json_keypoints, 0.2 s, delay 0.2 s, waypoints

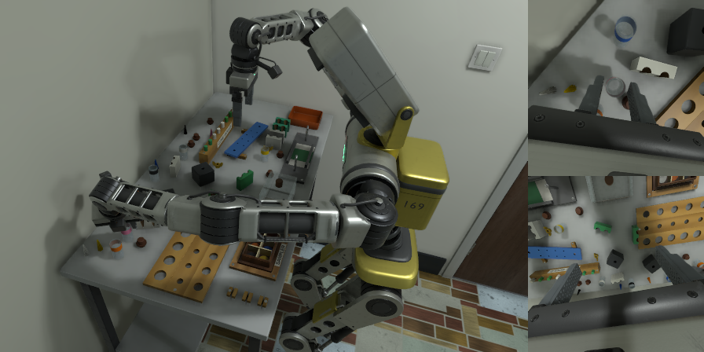R 396 -79 313, 0 0 -100, 0 100 0, 110. L 648 187 61, 18 -36 -92, -90 -44 0, 37. Base. Camera 179 792 833, 13 -76 -64, -97 -22 6
{"right": {"points": [395.7, -79.2, 433.1, 395.7, -144.2, 313.1, 395.7, -14.2, 313.2]}, "left": {"points": [627.0, 230.2, 170.5, 622.6, 174.3, 60.7, 673.4, 199.3, 60.6]}, "base": [0.0, 0.0, 0.000]}

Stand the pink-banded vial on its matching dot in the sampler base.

{"right": {"points": [395.6, -79.3, 433.2, 395.6, -144.2, 313.2, 395.5, -14.2, 313.2]}, "left": {"points": [626.2, 230.4, 164.7, 622.1, 174.6, 54.9, 672.8, 199.6, 54.9]}}
